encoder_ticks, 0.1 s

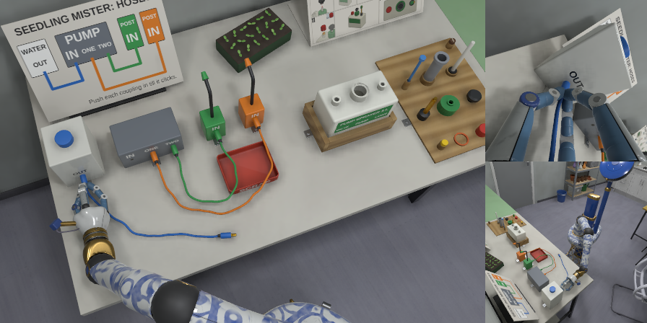R joints -38 69 -9 71 68 -49 26, 772 240 54, 94 -25 -22, -12 -86 49, 0, tips 0 -10 146, 3 1 144, -8 7 146. Torso joints 460. Base. Camera 175 170 1242, 32 -25 -91, -58 -81 2
1621,2829,1949,2860,2821,1490,2348,0,0,-10,146,3,1,144,-8,7,146,460,0,0,2048

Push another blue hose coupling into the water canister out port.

1633,2843,1946,2830,2819,1502,2338,0,0,-3,143,0,0,142,1,-1,142,460,0,0,2048
